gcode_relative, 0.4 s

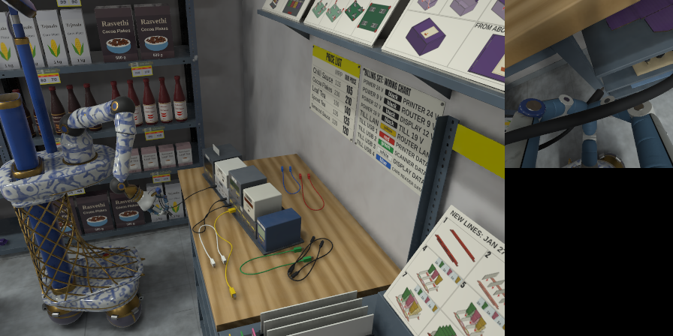R 360 -376 783, 71 -7 -70, -64 -49 -60, 0, tips 0 -10 134, 5 2 132, -8 5 134. Base. Camera 60 -1916 1790, 38 80 -46, 90 -44 -2

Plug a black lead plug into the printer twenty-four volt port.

G91 G1 X4.3 Y9.4 Z62.2 A-15.4 B4.3 C17.4 S0.0
